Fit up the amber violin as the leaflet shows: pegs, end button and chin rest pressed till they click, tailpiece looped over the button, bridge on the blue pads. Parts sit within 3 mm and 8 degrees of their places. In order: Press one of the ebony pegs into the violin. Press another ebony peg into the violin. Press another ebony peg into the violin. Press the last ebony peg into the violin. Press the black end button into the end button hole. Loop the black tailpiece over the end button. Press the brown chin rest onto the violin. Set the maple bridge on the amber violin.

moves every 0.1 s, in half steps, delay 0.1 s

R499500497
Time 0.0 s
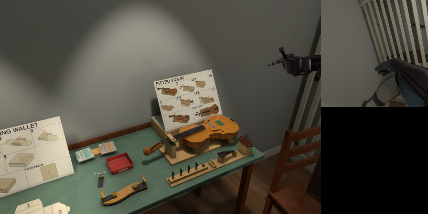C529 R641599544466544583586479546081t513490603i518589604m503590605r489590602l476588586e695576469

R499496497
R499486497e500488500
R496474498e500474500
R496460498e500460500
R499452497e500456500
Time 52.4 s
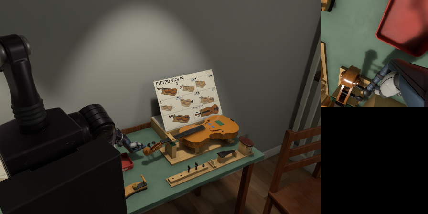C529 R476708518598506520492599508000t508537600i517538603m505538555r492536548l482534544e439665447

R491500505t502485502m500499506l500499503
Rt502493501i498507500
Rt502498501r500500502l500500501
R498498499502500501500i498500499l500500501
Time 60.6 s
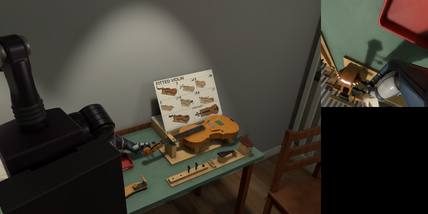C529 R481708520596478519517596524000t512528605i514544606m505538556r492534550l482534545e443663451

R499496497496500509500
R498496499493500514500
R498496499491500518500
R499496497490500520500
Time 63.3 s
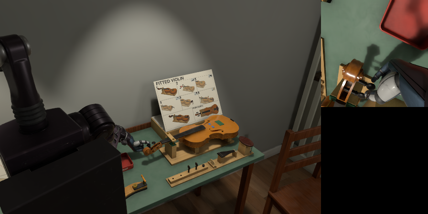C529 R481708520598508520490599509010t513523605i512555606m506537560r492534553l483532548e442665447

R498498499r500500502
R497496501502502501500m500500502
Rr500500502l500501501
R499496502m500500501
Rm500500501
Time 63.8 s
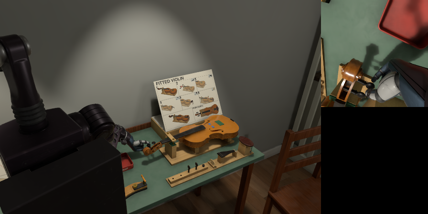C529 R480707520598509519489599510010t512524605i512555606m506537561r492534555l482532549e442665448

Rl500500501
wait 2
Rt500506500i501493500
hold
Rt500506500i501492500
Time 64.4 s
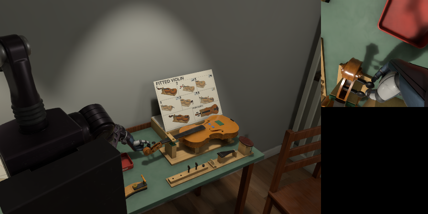C529 R480707520598508519490599510006t512526605i513552606m506537562r492534555l482533550e442664448

Rt500506499i501492499
Rt500506500i501493499
Rt500502499i500496499
Rt502515494i503484493m500500499r500500499l500500499
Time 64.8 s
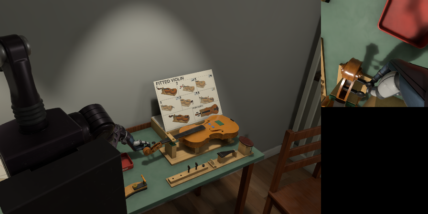C529 R480707520598508519490599509000t512530605i513547606m506537562r492534555l482533550e442665448

Rt504527486i506473485m500500497r500500497l501500498
R499498497t505534480i507467478
Rt505533481m500500497l501501498
Rm500500497r500500498l501500498
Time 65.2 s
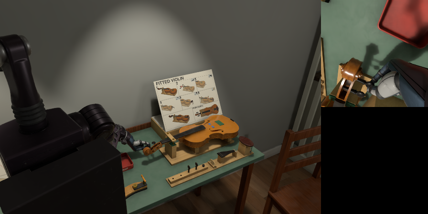C529 R480707520598508519490599510000t512532604i514545606m506537559r492534553l483533548e442665448

Rr499500498
Rm500500497r499500498l500500498
hold
Rm500500498r500500498l500500498
Rm500500498r500501498l500500498
R500498496
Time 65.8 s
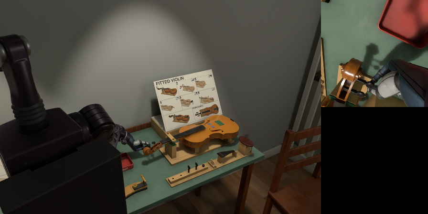C529 R480707520598509519489599510000t512532604i514545606m506537555r492534549l482533545e442665448

R502498492
R504498488m500501499r500501498l500501499
R505498485
R505498485
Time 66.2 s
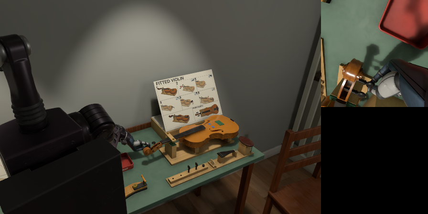C529 R481707520598509520489599510000t511533604i514545606m506538553r492535548l482534543e442666447

R505498485
hold
R505500489498500499500
Rt508530482i508466478r500501500l500501500
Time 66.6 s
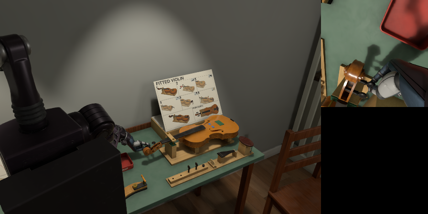C529 R481707519598509520489599510000t510533603i514546606m506538553r492535547l482534543e442666446

hold
hold
R504498487
R506498483
R509498482e495504491
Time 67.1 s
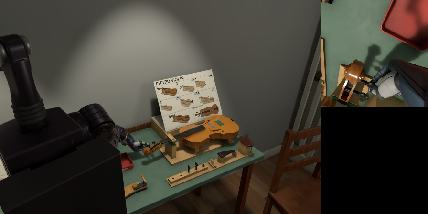C529 R481707519597508521489599509000t510534603i514546606m506538553r492536547l481535543e442667445

Rt510530483
hold
R502498492
hold
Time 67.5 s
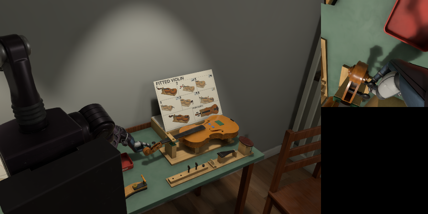C529 R482707517598508520489599509000t510534603i514546606m506538553r492536547l481535543e441667444

hold
R500498496500500500500
hold
hold
hold
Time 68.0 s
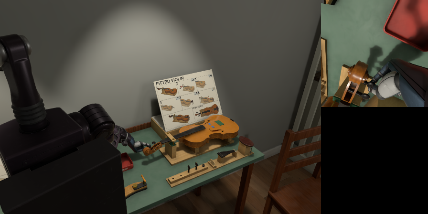C529 R482707518598508520489599509000t511533603i514546606m506538553r492536547l481535543e441667444

Rt506519491i504478489
R501498494t501503499i501496499
R504498493t500498500i500502500
Rt500496500i499503500
Rt501493500i499508499m500500501r500499501l500500501
Rt502486500i499513498m500500502r500500503l500499503
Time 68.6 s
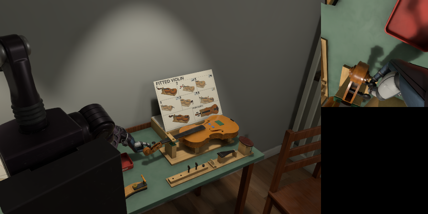C529 R482707517598508520490599509001t510530603i513549606m506538553r492536547l481535543e441667444

Rt501490501i499510499m500499503r500499504
Rt501494501m500499506l501498504
Ri500500501m500499507r500497504l501499503
Rr500498503l500500502
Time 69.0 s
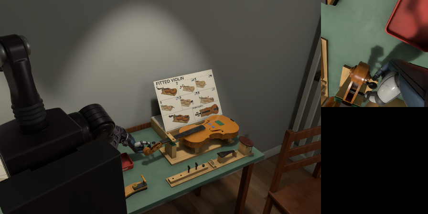C529 R482707517598508520490599509016t512519604i512560605m506537559r492535552l482533548e441667444

R497498501m500500502r500499503l500500501
R493496510m499500501l500500501
R488492521501500498500
R486488529504496496500m500500501r500500501l500500501
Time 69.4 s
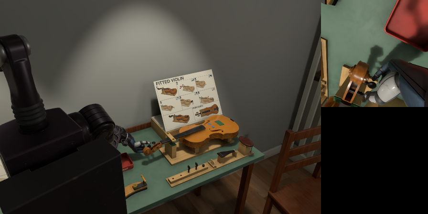C529 R481706519598508520490599509016t512519605i513559606m505537562r492534555l482533549e441666446

R488482534510488494500
R492472534514478489500
R501462534520468486500l501500501
R507458530524462483500
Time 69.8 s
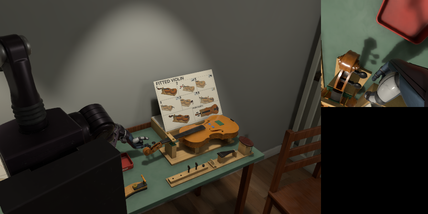C529 R479701527594499533495598518016t512519605i513559606m506537562r492533555l482533550e442666446

R511456528527460482500
R511454528528458480500
R510454529529456478500
R513456529528458480500
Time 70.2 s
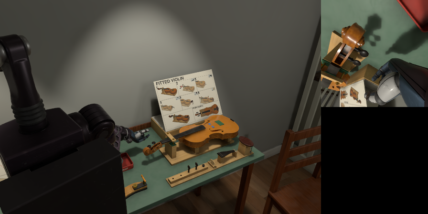C529 R481693533583482554499595533016t512519605i513559606m506537562r492533556l482533550e451671438

R508458524527460482500
R499458515526460484500
R483458498525458486500
R461460476523456489500
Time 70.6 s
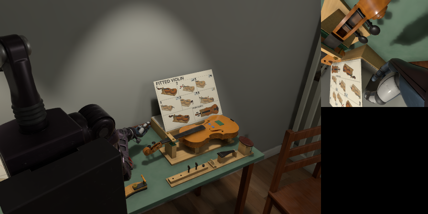C529 R481684538562462569499587549016t512519605i513559606m506537562r492533556l482533550e463672431

R440462455519456494500
R425464439517456497500e533510420
R421464434516458499500
R421468434516460499500e531500433
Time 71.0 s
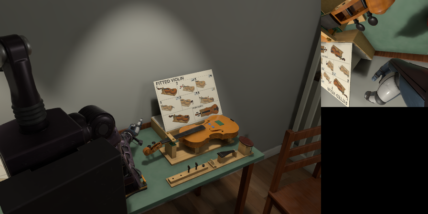C529 R469676529538451578485580557016t512519605i513559606m506537562r492533556l482533550e470674416

R424468438514460498500e541492444
R428472442513462500500e536490455
R440474450512468499500e532490467
R453482464509478500500e526492479
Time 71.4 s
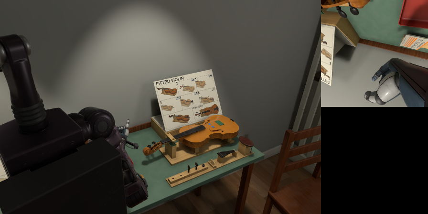C529 R453670517517444581469575558016t512519605i513559606m506537562r492533556l482533550e478672407

R470488479507486499500e516494490
R485494490e504498496
Re499500497
hold
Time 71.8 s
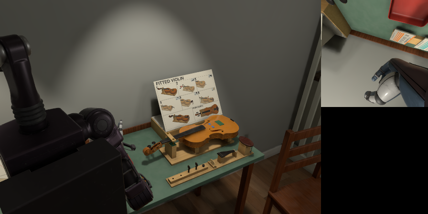C529 R448668513510441580464573558016t512519605i513559606m506537562r492533556l482533550e479672405

hold
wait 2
R496500503
hold
hold
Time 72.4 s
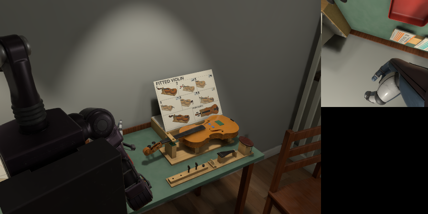C529 R448668514510441580464573559016t512519605i513559606m506537562r492533556l482533550e479672405

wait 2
R498492499e500492500
R498478499e500478500
R498460499e502462501
R496448498e507452504
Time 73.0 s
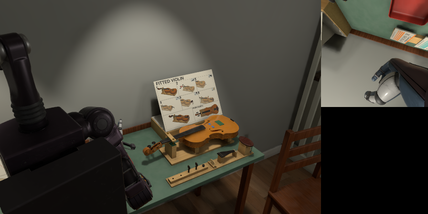C529 R448664514510441580464573559016t512519605i513559606m506537562r492533556l482533550e479668406

R496442498e509450504
R498448499e505452503
R498452499e502454501
R498460499e498456499
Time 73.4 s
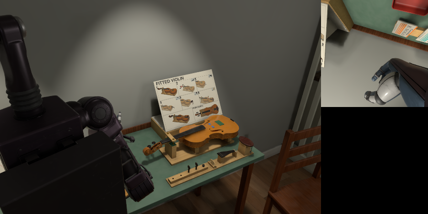C529 R448655514510441580464573559016t512519605i513559606m506537562r492533556l482533550e481658406

R498468499e487460494
R498484499
hold
hold
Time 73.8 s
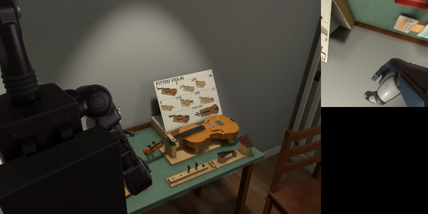C529 R448650513510441580464573558016t512519605i513559606m506537562r492533556l482533550e479653405

hold
hold
hold
B499499500
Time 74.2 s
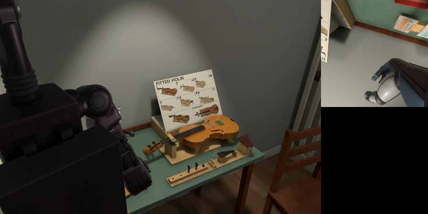C529 R448650514510441580464573559016t512519605i513559606m506537562r492533556l482533550e479653405

B498495500
B496489500
B494484500
B491479500
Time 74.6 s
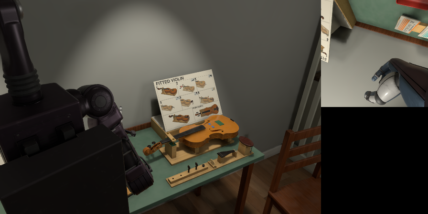C529 R453650515510441580465573559016t512519605i513559606m506537562r492533556l482533550e483653407

B489474500
B487468500
B486464500
B484459500
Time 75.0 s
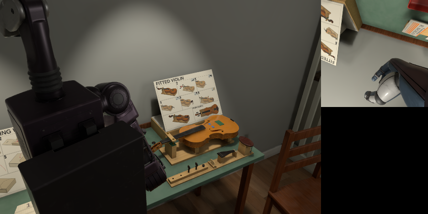C529 R464649519510441580464573559016t512519605i513559606m506537562r492533556l482533550e496653411

B482455500
R500500500 B480452499
B479448499
B478445500
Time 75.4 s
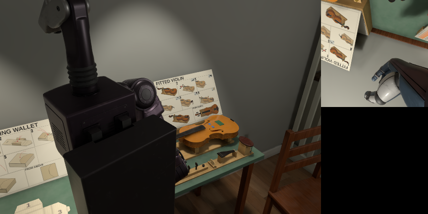C529 R485650527510441580465573559016t512519605i513559606m506537562r492533556l482533550e516653419

B476442500
B475439500
B474436500
B474436500
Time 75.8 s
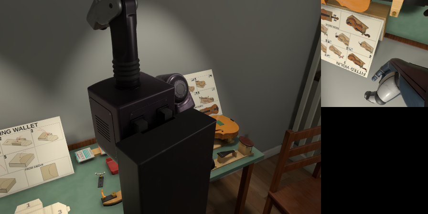C529 R511650536510441580465573559016t512519605i513559606m506537562r492533556l482533550e542653428

B474435500
B473434500
B472432500
B473433499
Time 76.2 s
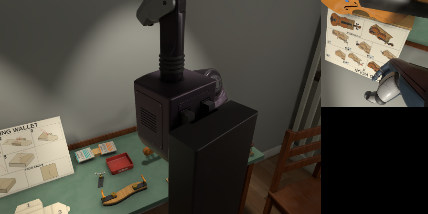C529 R543650547510441580465573559016t512519605i513559606m506537562r492533556l482533550e570653437

B473433499
B474435500
B474436500
B475437500
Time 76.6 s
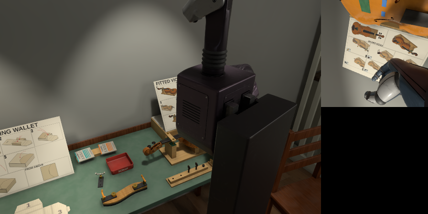C529 R570650557510441580465573559016t512519605i513559606m506537562r492533556l482533550e598653447

B475439500
B477443500
B478445500
B479448500
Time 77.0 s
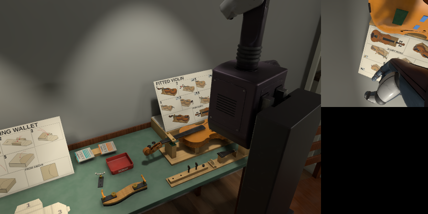C529 R595649565510441580465573559016t512519605i513559606m506537562r492533556l482533550e623653456

B481453500
B482457500
B484460500
B486465500
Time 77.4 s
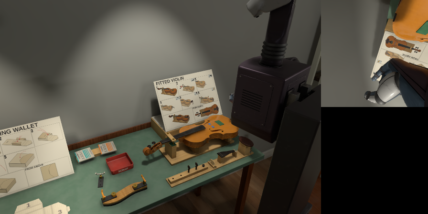C529 R611650571510441580465573559016t512519605i513559606m506537562r492533556l482533550e642653462

B488470499
B490475499
B492480500
B494486500
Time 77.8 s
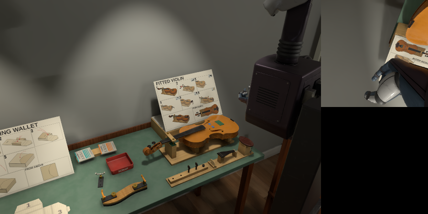C529 R623650575510441580465573559016t512519605i513559606m506537562r492533556l482533550e653653466

B496491500
hold
hold
hold
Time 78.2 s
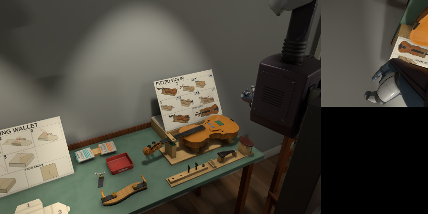C529 R625649575510441580465573559016t512519605i513559606m506537562r492533556l482533550e655653467

R491504491496496503500
R483512480492492507500
R468522462485486513500
R454532444478478518500
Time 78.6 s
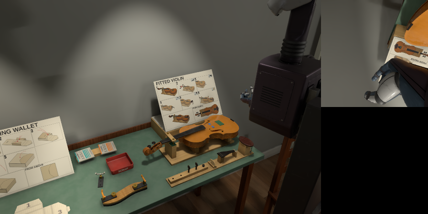C529 R620653570508447585456574551016t512519605i513559606m506537562r492533556l482533550e657652465

R441540429471472523500
R435546423467468526500
R432548420466468528500
R434548421466468528500
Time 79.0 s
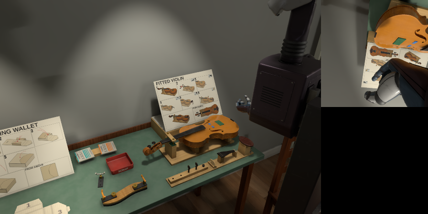C529 R608663555497468595435572523016t512519605i513559606m506537562r492533556l482533550e665648460

R432550420466466528500
R432550422466466528500
R432550422466466528500
R432550422466466528500
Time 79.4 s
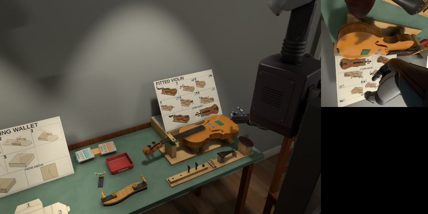C529 R596672542482486597422562495016t512519605i513559606m506537562r492533556l482533550e669645459

R432550422464466527500
R433550423464466527500
R431548423463468524500
R428544424463472520500
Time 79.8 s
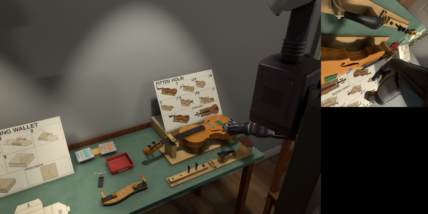C529 R582682526462504592416541464016t512519605i513559606m506537562r492533556l482533550e670645461

R423540422460474514500
R420538423459476506500
R417534424457476501500
R419532424456478498500
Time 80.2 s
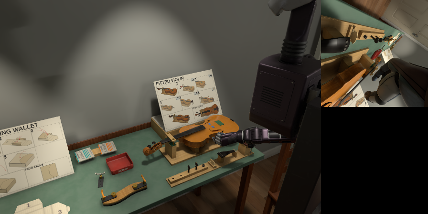C529 R564691508446528579423521440016t512519605i513559606m506537562r492533556l482533550e666648472

R418530426456478498500
R416532425456478498500
R418532426456480498500
R417532428458480499500
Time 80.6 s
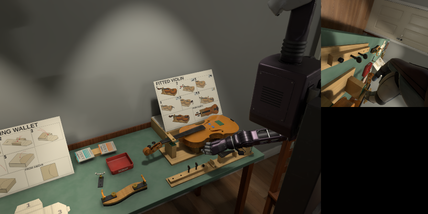C529 R550697494437547562431503428016t512519605i513559606m506537562r492533556l482533550e655652485

R427532440462482499500
R436536453470484498500
R453540473480490499500
R465542489489494499500
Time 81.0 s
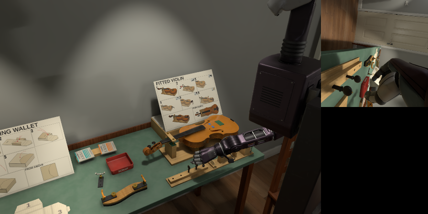C529 R538704484432558545438488423016t512519605i513559606m506537562r492533556l482533550e641654491

R477540497
R483536503498498499500
R489526504
R494518504
